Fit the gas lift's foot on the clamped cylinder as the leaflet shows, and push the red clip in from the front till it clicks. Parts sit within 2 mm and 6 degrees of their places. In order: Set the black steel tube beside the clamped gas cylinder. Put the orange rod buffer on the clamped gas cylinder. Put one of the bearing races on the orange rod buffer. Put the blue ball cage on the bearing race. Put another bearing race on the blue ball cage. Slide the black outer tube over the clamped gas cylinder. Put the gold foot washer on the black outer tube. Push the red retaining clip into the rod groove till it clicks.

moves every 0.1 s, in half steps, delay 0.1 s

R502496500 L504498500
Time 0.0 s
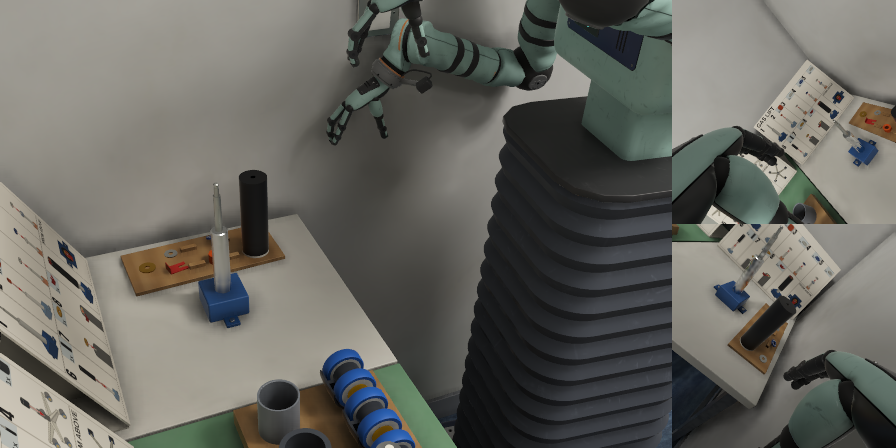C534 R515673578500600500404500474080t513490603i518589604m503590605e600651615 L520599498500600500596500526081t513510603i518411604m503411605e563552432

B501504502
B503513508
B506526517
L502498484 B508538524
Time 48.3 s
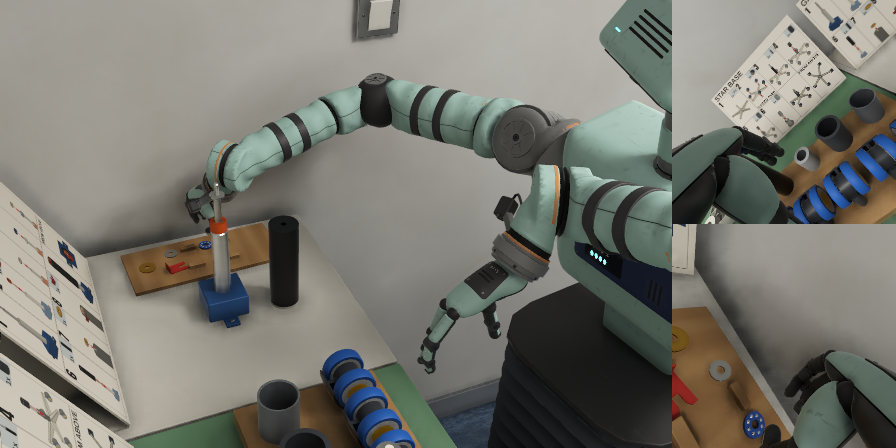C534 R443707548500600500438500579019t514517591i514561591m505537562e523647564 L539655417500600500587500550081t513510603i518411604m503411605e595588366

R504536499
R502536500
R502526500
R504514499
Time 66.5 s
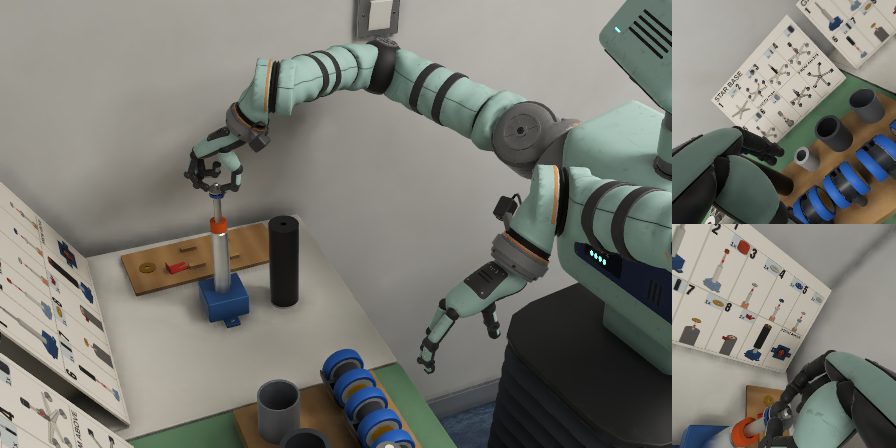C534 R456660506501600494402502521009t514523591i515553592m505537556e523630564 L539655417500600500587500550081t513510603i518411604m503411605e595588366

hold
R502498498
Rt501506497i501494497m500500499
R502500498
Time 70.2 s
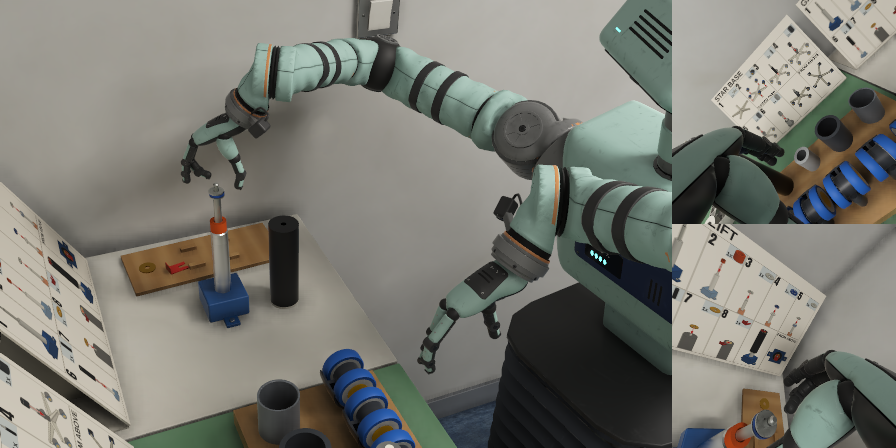C534 R456655506501600494402502521065t514496604i515586605m503564603e522629563 L539655417500600500587500550081t513510603i518411604m503411605e595588366

Ri502502500m500517500
Rt499499500
hold
R504492501t500507501i500498501m500497500
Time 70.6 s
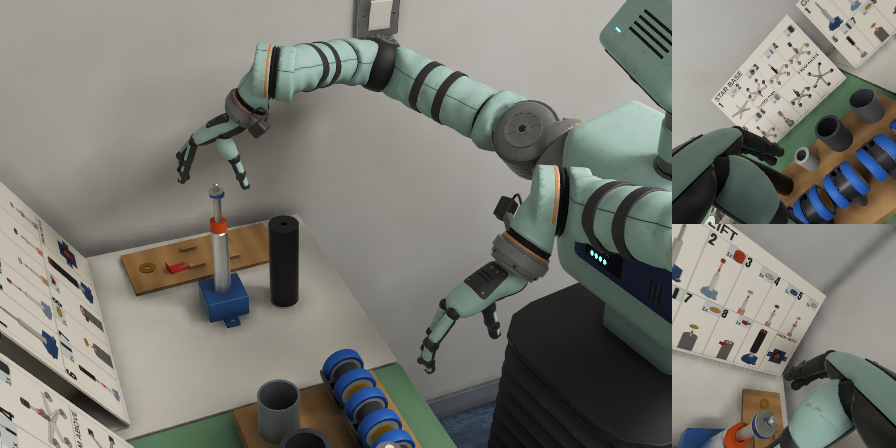C534 R456655506501600494402502521080t513490603i518589604m503589605e522629563 L539655417500600500587500550081t513510603i518411604m503411605e595588366

R508476501502502500500t500511501i500492501m500491500
R520458503502504500500t500508501i500491501m500498500
R545456508502506500500t500504502i500498501m500499500
R573466514502510500500t500498500i501500500m500498500
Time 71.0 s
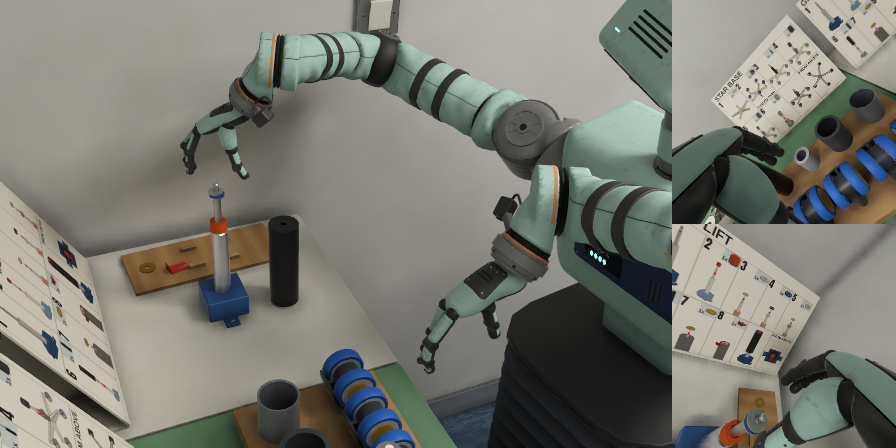C534 R459649507501600495403502523072t513498604i518581606m503584605e522626563 L539655417500600500587500550081t513510603i518411604m503411605e595588366

R587486516504512501500t500499500i500496500m500495500
R587510516504510499500t500499499i500498500m500495500
R572540516504510499500t500501499i500498499m500496500
R553564511504510499500t500503500i500500499m500497500
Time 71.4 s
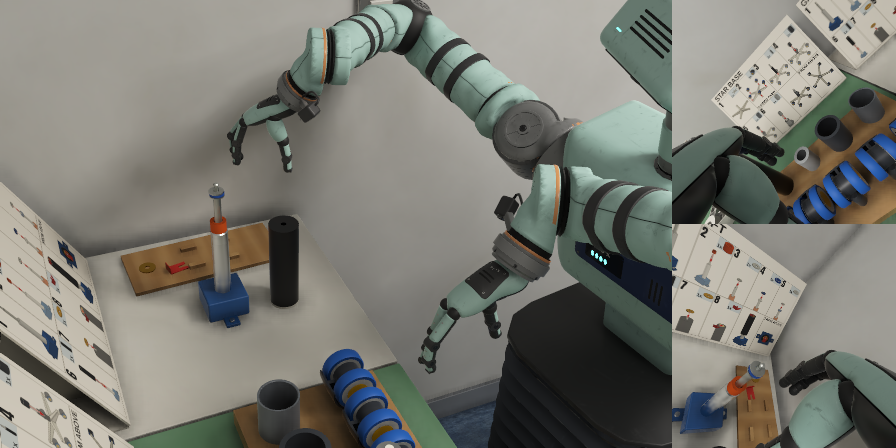C534 R477649511499600498405500531069t513498605i518580606m503580605e533615570 L540655417500600500587500550081t513510603i518411604m503411605e595588366

R533576507502508498500i500498499
R518574502500506498500t500503500i500501500
R510558501500504498500t500508501i500497501m500497500
R506540501502504500500t500499500i500499500m500499500
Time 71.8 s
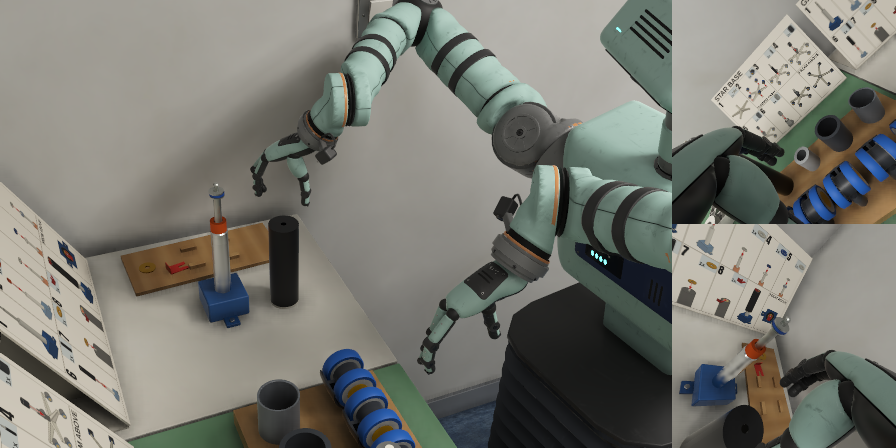C534 R482666512500600500407500536064t513501605i518579606m503578605e537612571 L539655417500600500587500550081t513510603i518411604m503411605e595588366

R504518501t500504500i500495500m500498500
R504504499500500500500t500497499i500502499m500501500
Rt500499500i500501500m500501500
Rt500497500
R502500500t500498500m500501500
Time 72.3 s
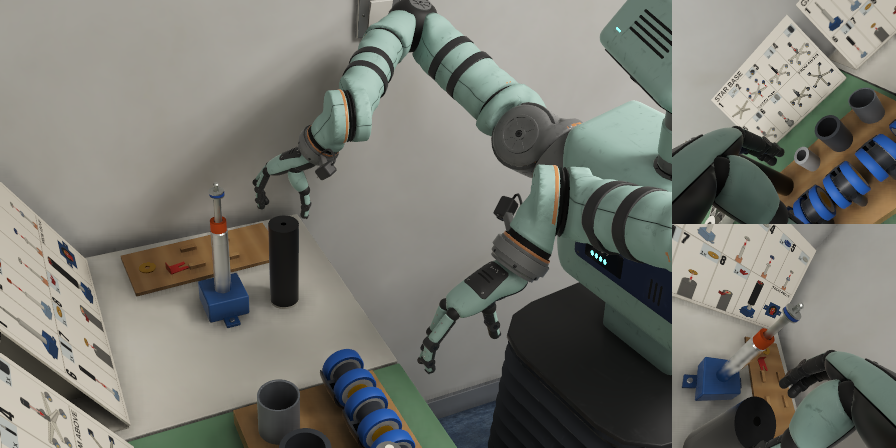C534 R483670512500600500407500537062t513503605i518578605m503577605e536614571 L540655417500600500587500550081t513510603i518411604m503411605e595588366

R502520498
R503542496
R502550498500500500500
R502550500
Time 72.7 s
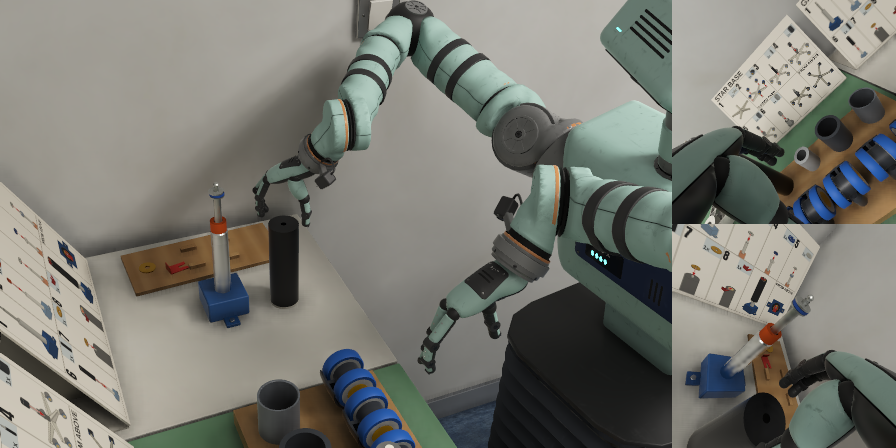C534 R483675512500600500407500537064t513501605i518577606m503577605e534617571 L540655417500600500587500550081t513510603i518411604m503411605e595588366

R504540499
R504526499
R502512500
hold
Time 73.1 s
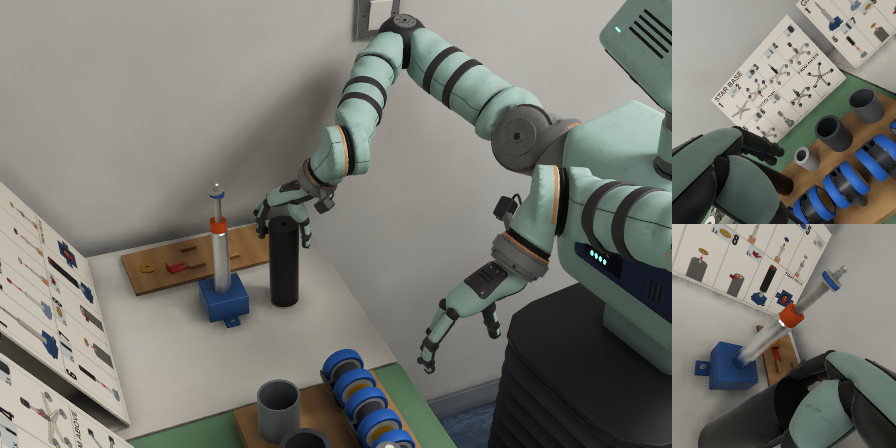C534 R483685512500600500407500537064t513501605i518577606m503577605e532622571 L539655417500600500587500550081t513510603i518411604m503411605e595588366

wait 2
Rt500503500i500497500m500495500
hold
Rm500495500
Rt500503500i500497500m500495500
